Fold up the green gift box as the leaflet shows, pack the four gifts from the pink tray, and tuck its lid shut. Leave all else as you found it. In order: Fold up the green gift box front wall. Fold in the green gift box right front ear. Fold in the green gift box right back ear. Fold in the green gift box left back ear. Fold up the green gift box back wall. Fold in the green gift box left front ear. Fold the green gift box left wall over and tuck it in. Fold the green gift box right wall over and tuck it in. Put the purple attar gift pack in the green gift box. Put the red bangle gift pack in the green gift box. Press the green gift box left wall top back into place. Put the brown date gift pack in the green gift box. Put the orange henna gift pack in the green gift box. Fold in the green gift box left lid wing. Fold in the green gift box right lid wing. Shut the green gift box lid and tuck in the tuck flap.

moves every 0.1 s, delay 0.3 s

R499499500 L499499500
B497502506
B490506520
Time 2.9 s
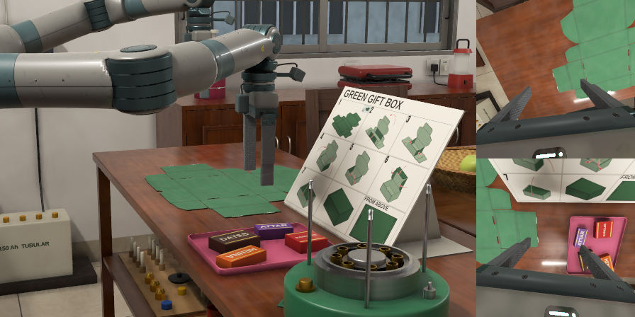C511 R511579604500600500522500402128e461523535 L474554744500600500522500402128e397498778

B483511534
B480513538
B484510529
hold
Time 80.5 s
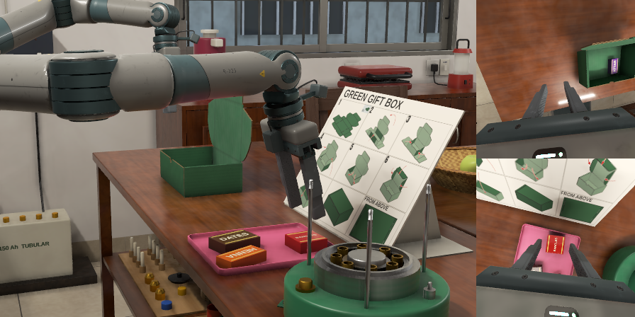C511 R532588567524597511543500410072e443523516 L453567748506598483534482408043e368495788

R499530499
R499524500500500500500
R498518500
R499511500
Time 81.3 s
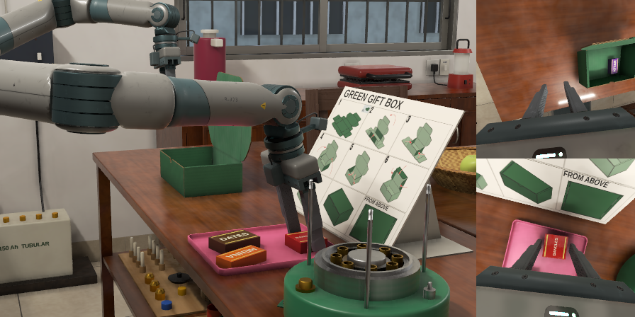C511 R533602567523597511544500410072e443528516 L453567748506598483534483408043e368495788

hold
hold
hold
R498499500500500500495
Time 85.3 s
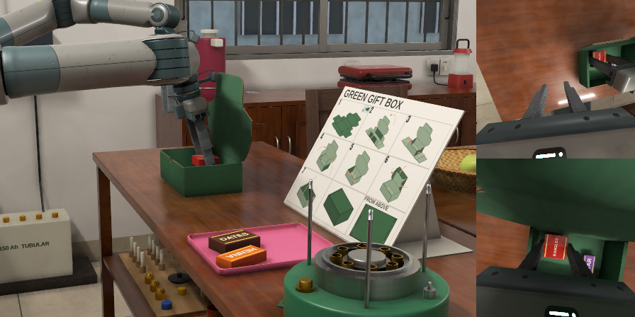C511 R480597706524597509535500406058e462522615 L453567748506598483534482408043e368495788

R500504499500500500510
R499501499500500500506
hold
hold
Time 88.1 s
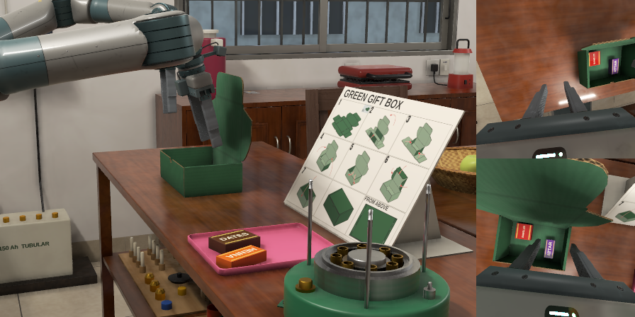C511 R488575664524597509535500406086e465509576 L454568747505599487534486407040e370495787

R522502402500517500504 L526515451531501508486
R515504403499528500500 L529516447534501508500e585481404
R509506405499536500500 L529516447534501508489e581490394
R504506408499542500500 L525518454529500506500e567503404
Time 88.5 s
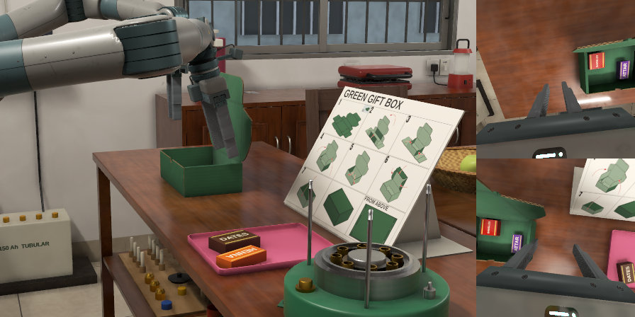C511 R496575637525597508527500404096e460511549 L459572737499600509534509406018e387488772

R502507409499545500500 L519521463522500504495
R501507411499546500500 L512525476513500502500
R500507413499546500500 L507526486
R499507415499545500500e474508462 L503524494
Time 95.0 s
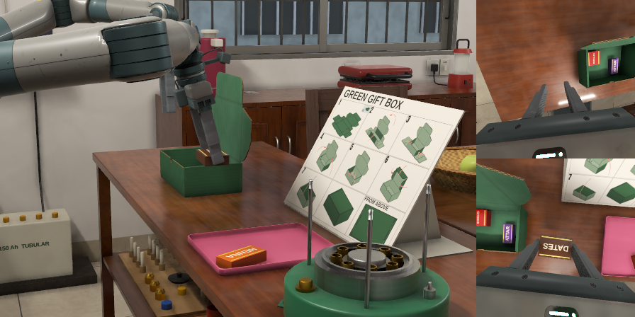C511 R485576641524597508532500405080e460510551 L452567748506599484534483408044e368495788

R470500585e506497586
R470501585e500497588
R471504582e495499585
R475517567
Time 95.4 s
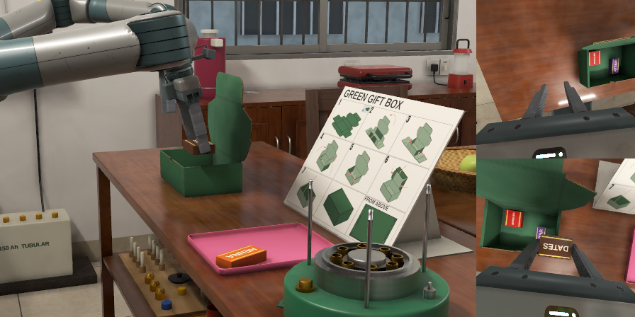C511 R476576669524597508534499406080e465509579 L452567748506599484534483408044e368495788

R482532549
R490546527
R495552512
R498549503
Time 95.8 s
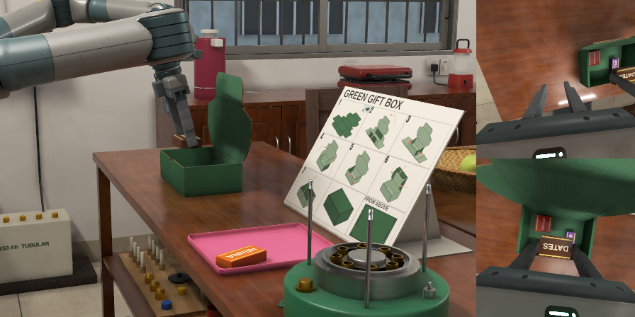C511 R468583694524597508534499406080e464510603 L452568749506599484534483408044e368495788

R498541500
R499530499
R499521499
hold
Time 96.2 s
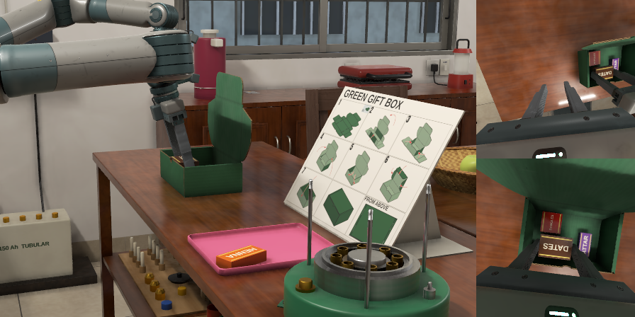C511 R467597696524597508534500406080e464520607 L452568748506599484534483408044e368495788

R500505499501500500510
R500501498501500500506
hold
R499499499
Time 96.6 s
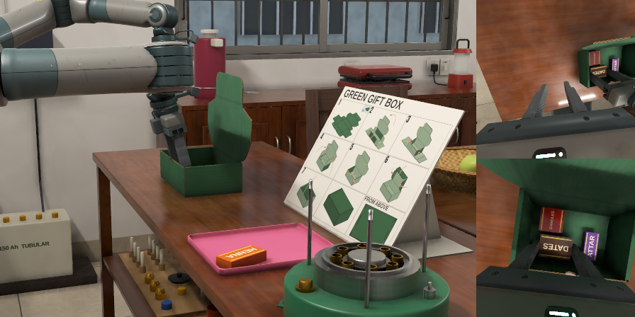C511 R467602696524597509534500406089e464524607 L452568748506599484534483408044e368495788

hold
hold
hold
hold
R500499497e500498500 L500498497
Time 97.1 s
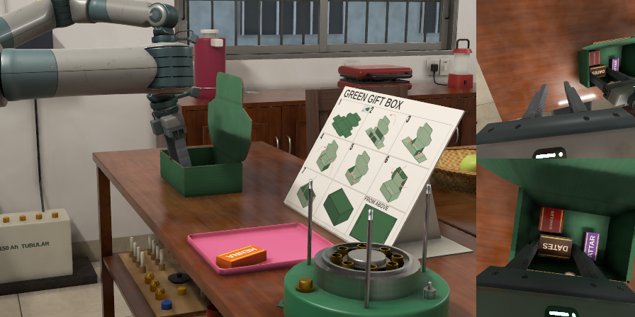C511 R467602696524597509534500406086e464524607 L452568748506599484534483408044e368495788

hold
hold
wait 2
R499493499
R499486499
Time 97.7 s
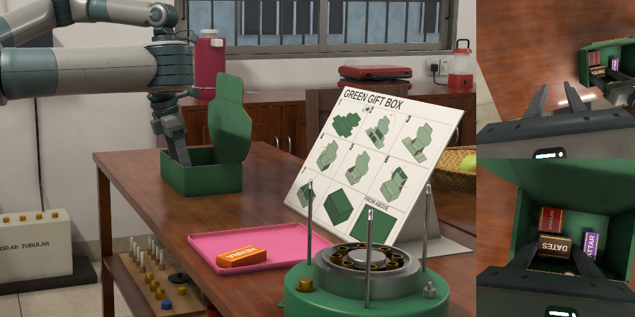C511 R467602696524597509534500406086e464523607 L452567748506599484534483408044e368494788

R499474499
R500463499
R500448498
R501439493e497464493
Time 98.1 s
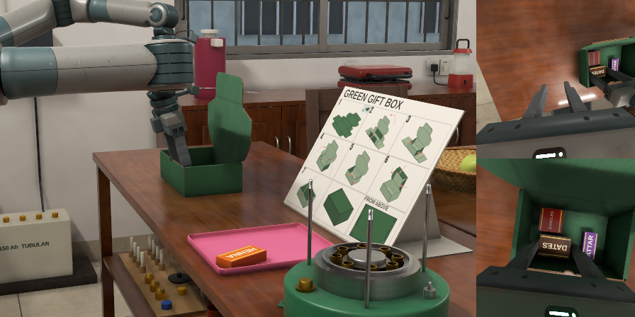C511 R467599696524597509534500406086e464521606 L452567748506599484534483408044e368494788

R507443473e500466473
R515455450500500500503e503473450
R523472428
R527485417500500500504
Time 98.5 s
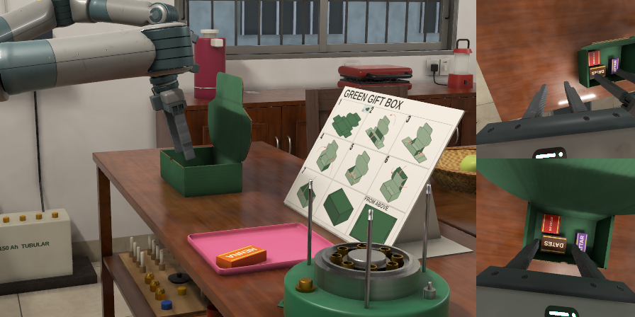C511 R468582694524597509535500406086e464511603 L452567748506599484534483408044e368495788

R528494411
R528497410499500500503e494506413
R528498410499501500500e488506413
R527499409499503500504e482505415
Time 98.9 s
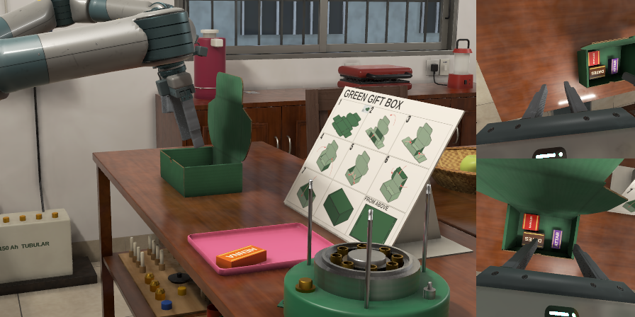C511 R477575666524596510535501406095e465508578 L452567748506599484534483408044e368495788

R526500408499507500500e478507420
R524501408499512500500e474509423
R522502407500520500500e471510429
R519504407500526500500e469509435
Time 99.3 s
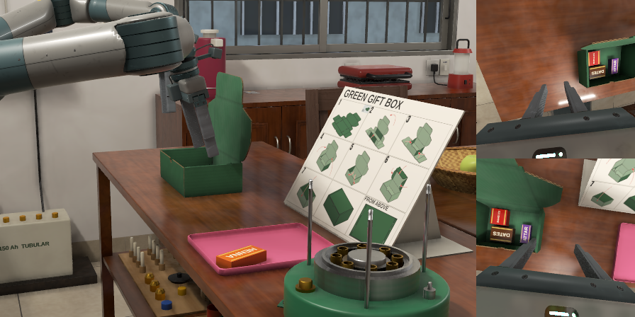C511 R485575641525596509532501405099e460510550 L452567748506599484534483408044e368495788

R517506405499531500500
R515507405499534500500
R515507404499536500500
R515507404499536500500
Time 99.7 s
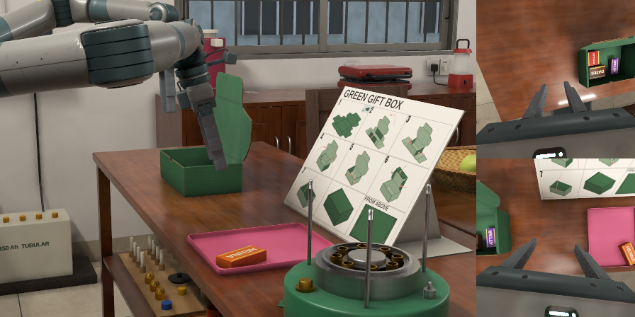C511 R492576611526597503508501400099e450513528 L452567748506599484534483408044e368495788

R515507404500536500500e465510458
R514507405499536500500e467507464
R513506409499534500500
R511506416499532500500
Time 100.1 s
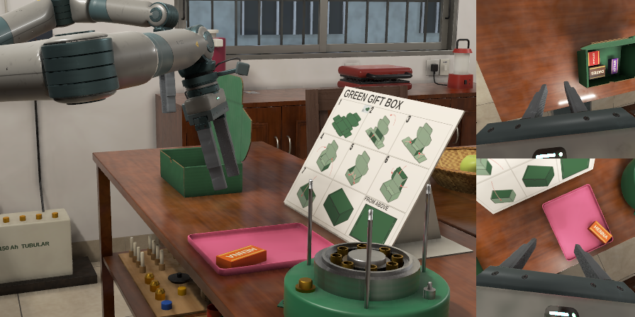C511 R497579581525597493469501405099e438517512 L452567748506599484534483408044e368495788

R510508429499527500500
R508511444500521500500
R505514464499513500500
R501515481
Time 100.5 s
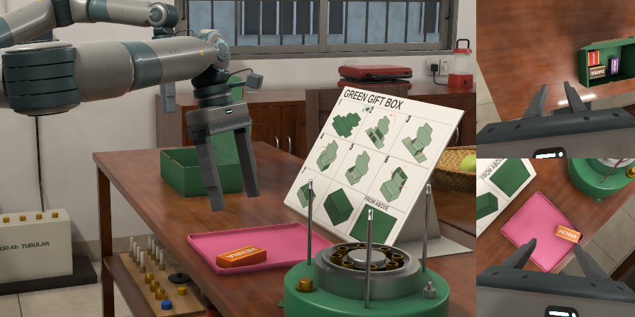C511 R501581553520597484437500422099e429520502 L452567748506599484534483408044e368495788

R500511493499503499500
R499506499
hold
R499500500500500500500
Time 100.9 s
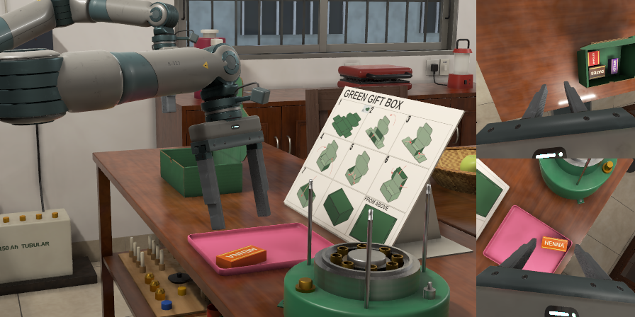C511 R502586544518597482429500430099e426522500 L453567748506599484534483408044e368495788

R499499500
hold
R499502501
R499508501
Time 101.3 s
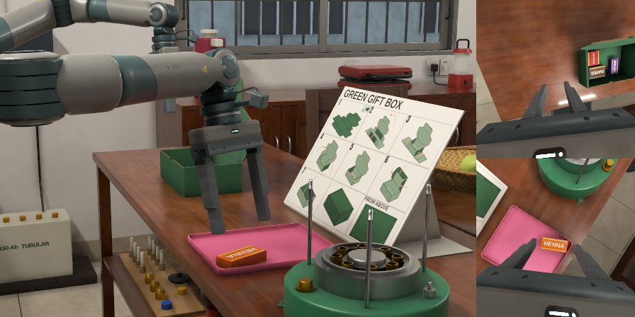C511 R502587544518597482428500430099e426522500 L452567748506599484534483408044e368495788

R499518502500499500500
R499527502
R499531502
R499529501500499500500
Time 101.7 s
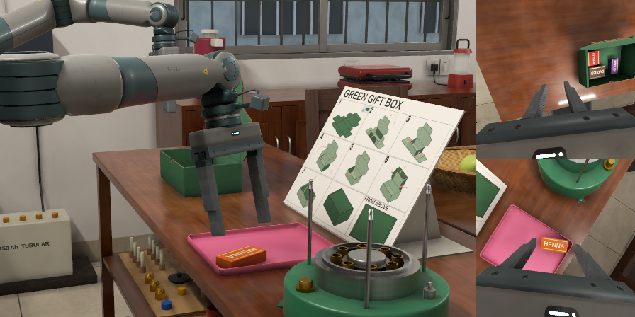C511 R502590544518597482429500430099e426523500 L452567748506599484534483408044e368495788

R499521500e502502502
hold
hold
hold
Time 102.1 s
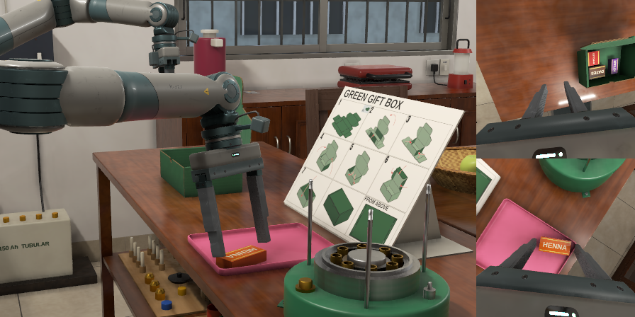C511 R502600544518597482429500429099e427525500 L453567747506599484534483408044e368495788

hold
hold
R499499501500500500482
hold
hold
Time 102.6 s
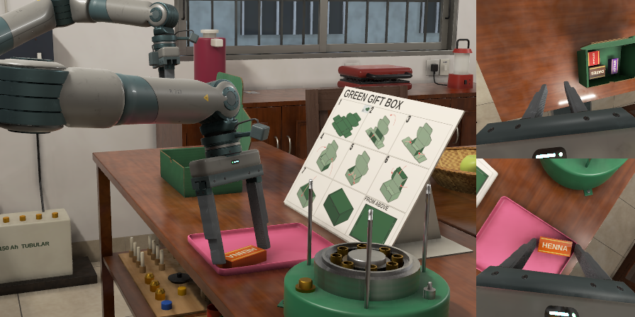C511 R502600544518597482429500429099e427525500 L452567748506599484534483408044e368495788

hold
R499499500
R499499500500500500496
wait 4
R499499501
hold
hold
R499492501
R499484501
R499467502
R499455506500498500500
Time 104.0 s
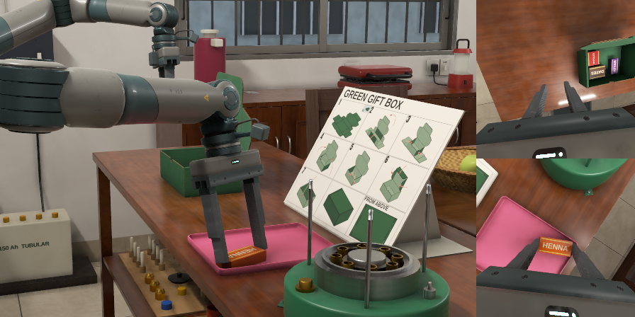C511 R502600545518597482429500429084e427525500 L452567748506599484534483408044e368495788

R499451525500491500500
R498456548500483500500
R497467572499474500500e528486526
R496478587499468500500e535485535
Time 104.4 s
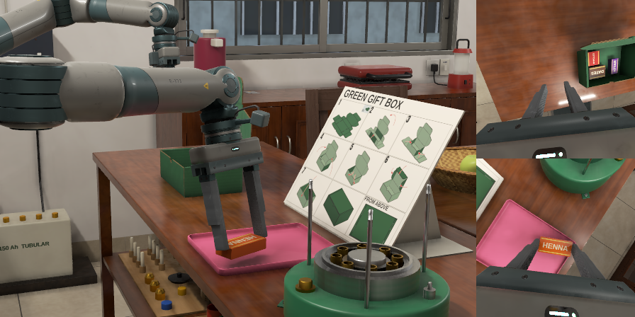C511 R502590546518597482430500428084e427522501 L452567747506599484534483408044e368495788

R496485596500465500500e538485541
R495488599501464500500e539486546
R495489600501463500500e539488550
R494489601501463500500e539490555
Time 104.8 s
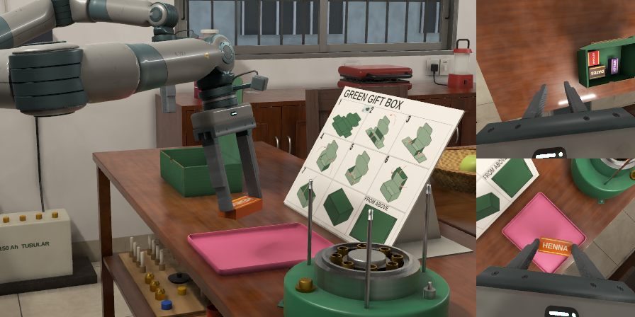C511 R502581568522597487453499412084e437518510 L453567748506599484534483408044e368495788

R494489601501463500500e538490560
R494490601501464500500e536491564
R493490599501468499500e533492567
R491491597501472499500e530494570
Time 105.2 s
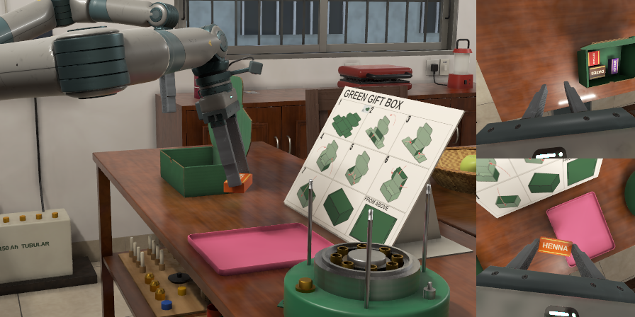C511 R501577600525597497492500400084e449514527 L452567748506599484534483408044e368495788

R488494595501480499500e527495574
R486496593501486500500e523494577
R484498592
R483499591
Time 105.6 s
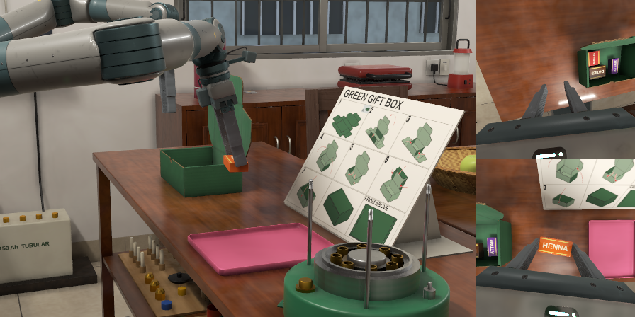C511 R499575631525597506526500404084e459511548 L452567748506599484534483408044e368495788

R483500591
R483503587
R485516572e502510572
R489531554e500516554
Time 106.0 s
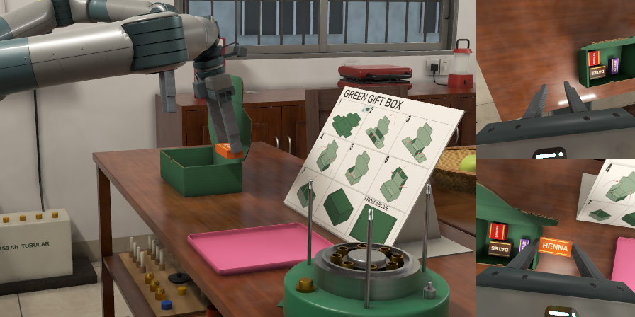C511 R495574661523597509535500406084e465509575 L452567748506599484534483408044e368495788

R493545531
R497553514
R499550504
R499543500
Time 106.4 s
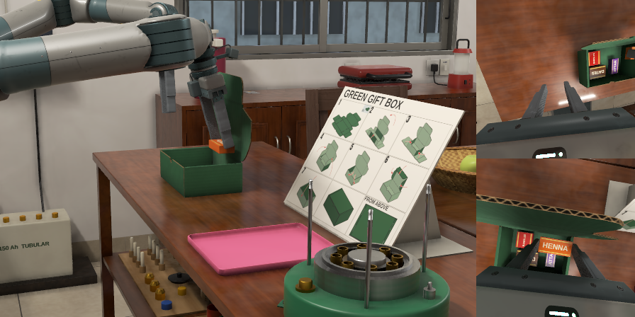C511 R491580684524597508535500406084e465513594 L452567748506599484534483408044e368495788

R499531499
R499521499
R499512498
R499505499500500499510
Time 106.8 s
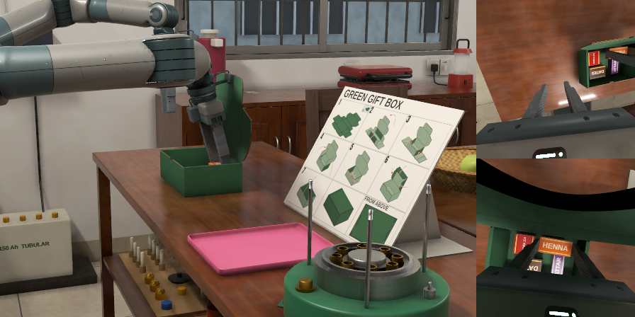C511 R490597686524597509535500406084e466522596 L452567748506599484534483408044e368495788

R499501499500500499506
hold
hold
hold
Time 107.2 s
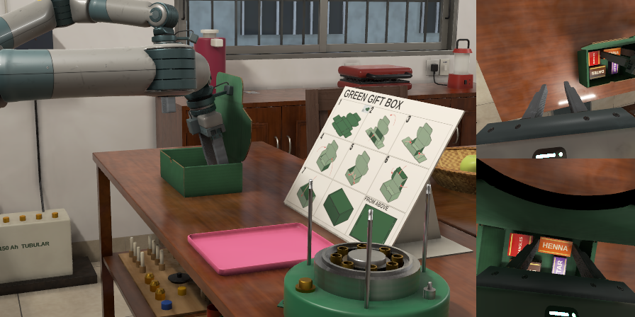C511 R490600686524597509535500406094e466524596 L452567748506599484534483408044e368495788

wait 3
R500498498
hold
hold
R500493498
R499486498
R497474498e499483498
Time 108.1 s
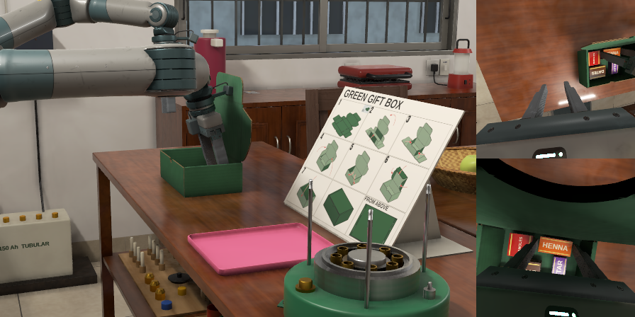C511 R490600686524597509535500406090e466524596 L452567748506599484534483408044e368495788

R494463496
R487449493500499500500
R481440487499496501500
R484440476497486503500
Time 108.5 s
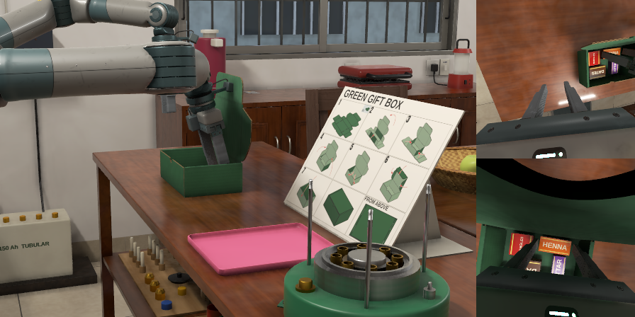C511 R490595686525596509535500406090e466520595 L452567748506599484534483408044e368495788

R492445464495473504491
R502451451492460506500e497478456 L500497497500503500500
R509456443491452507487 L501496495501507500500
R513458439490447508500 L502492492502514500500
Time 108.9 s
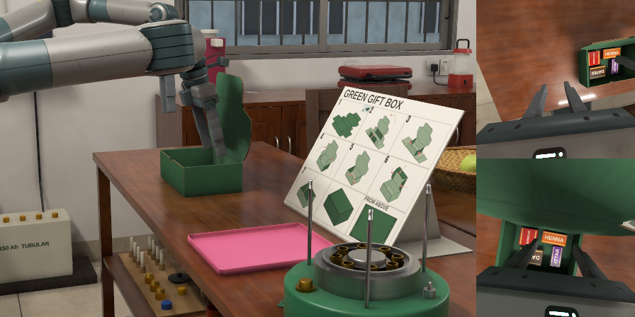C511 R485578681523597510542499409090e465510588 L452567748506599484534483408044e368495788

R514459437489445508487 L503489490503522499500
R517460443489443508500 L505484486505532499500
R521461453490442507490 L507480483506542498500
R527466480492445506500e499489520 L509476479508550498500e528489478
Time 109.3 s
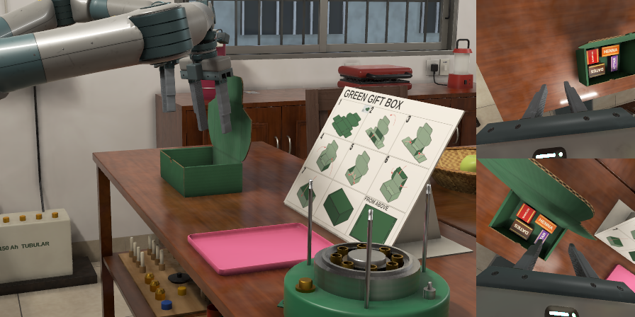C511 R488564664511599509582496443056e464505574 L453566747505599485525484405044e370494787

R533473507495451505500e500489546 L510474478509556498500e530487475
R534482526497460504500 L516472476509559498500e533487471
R532489532498469503500 L522472477507560499500e536490468
R526496527499480501500 L535475479505556500500
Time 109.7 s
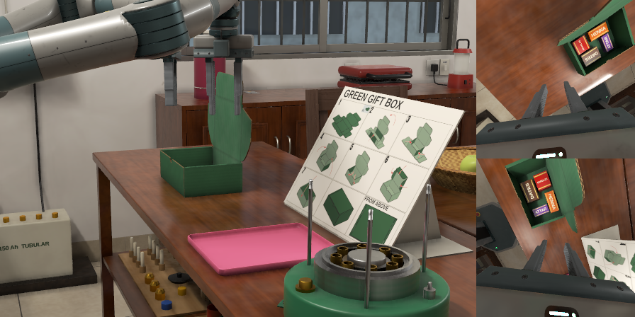C511 R496552651499600502600501501045e463501576 L455560741501600490480491403044e377491781

R521502518 L546478482502550501500
R514504509 L551483486500541501500
L549488490499532502500
L538495495499521501500
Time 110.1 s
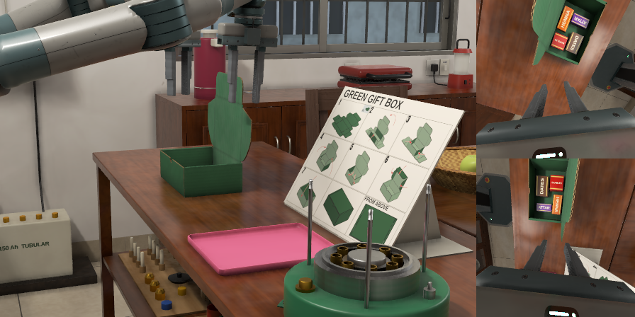C511 R506548660495600499594505533045e463500592 L464552735498600498425497434044e390489770

L527501500
L516504502
hold
hold
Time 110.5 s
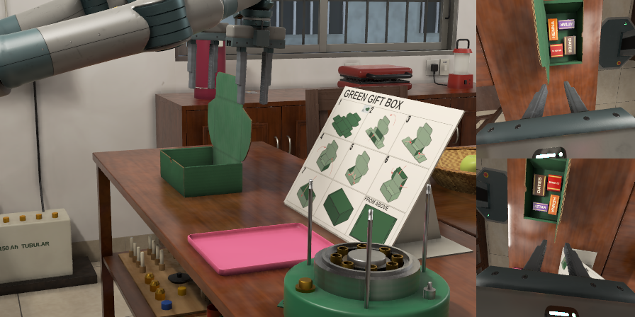C511 R509550661496600499594505535045e463501595 L480548732495600498407494464044e402492758

hold
L499499500
hold
hold
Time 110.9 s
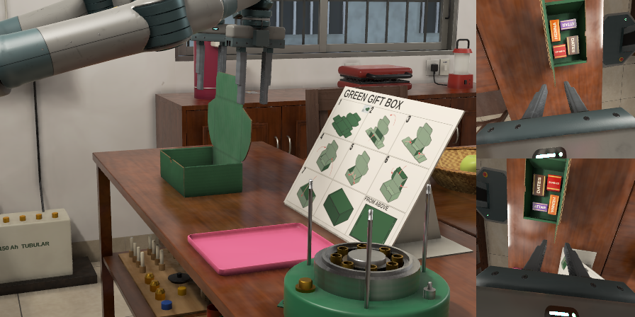C511 R509549662496600499594504535045e463501594 L482549732495600498407495465044e403493757

hold
R498499501
L498499500
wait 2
L499499500
hold
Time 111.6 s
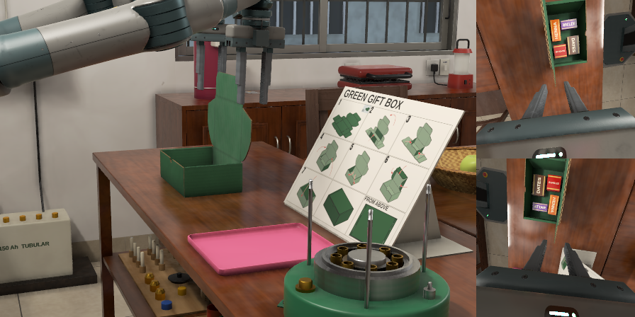C511 R509549662496600499594504535045e463501595 L482549732496600498407495464044e403493757

hold
R498506500 L499506500501502500500e503502497
R496515500 L499514500501504500500e503506499
R495528500 L499527500e503513503
R495537499500500500481 L499537499500503499482e503519507
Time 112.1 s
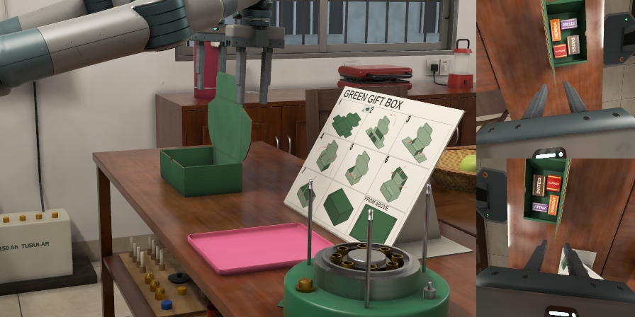C511 R508550662496600499594504535045e463501595 L482550733496600498407495465044e403493757

R497537499 L498538499
R497531499500500500462 L498532499500501499460
R498519500 L498519499500500500474
R497510499 L497510499500500500500
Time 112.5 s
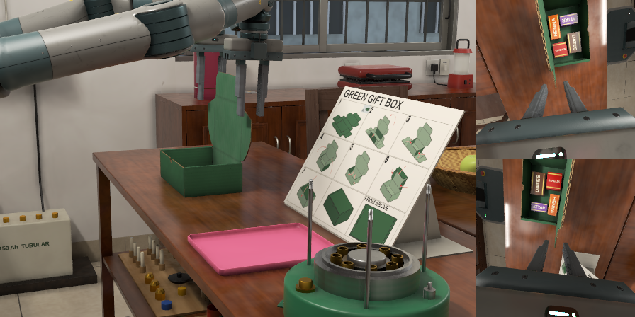C511 R507560662496600498594504535026e464506592 L482560733496600499405496468026e403497759

L499510500
hold
R499510500499503501500 L499510500500497501500
R497510499499508501500 L497510499500492501500
